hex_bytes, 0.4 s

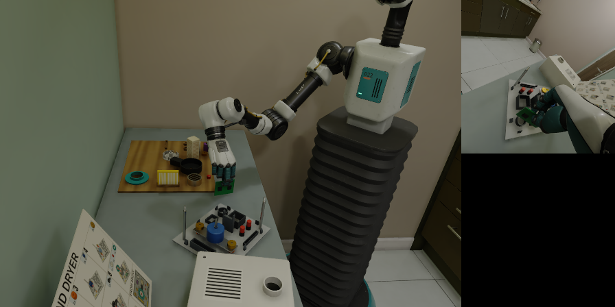R 32 632 964, 1 100 -3, 40 -3 -92, 0, tips 15 41 124, 24 54 125, 5 54 125, -10 43 56, -22 42 51. Base. Camera 761, 4 48 88, 100 -8 0

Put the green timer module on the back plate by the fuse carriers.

8A1CCE7EC7DC82E39EFFF800800800800800800800800800800800800800800800800800800
